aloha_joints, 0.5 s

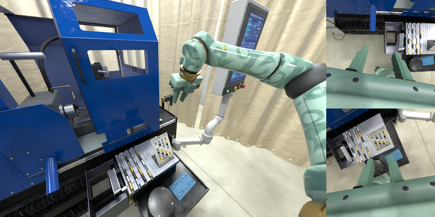R joints 125 53 -99 105 -118 104 -162, 485 -268 695, 41 1 -91, 0 -100 -1, 28. L joints 106 71 -66 120 134 -125 92, 410 337 719, 50 0 -86, 0 -100 0, 50. Torso joints 505. Base. Head -23 29. Camera 107 -35 888, 81 -34 -48, -39 -92 0
[1.853, 1.240, -1.150, 2.101, 2.343, -2.188, 1.611, 0.45, 2.179, 0.931, -1.735, 1.830, -2.056, 1.824, -2.824, 0.25, 0.505, 0.000, 0.000, 0.000, -0.399, 0.499]

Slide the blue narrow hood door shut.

[1.841, 1.247, -1.153, 2.106, 2.325, -2.170, 1.598, 0.45, 2.172, 0.930, -1.744, 1.831, -2.055, 1.809, -2.816, 0.25, 0.518, 0.000, 0.000, 0.000, -0.399, 0.499]
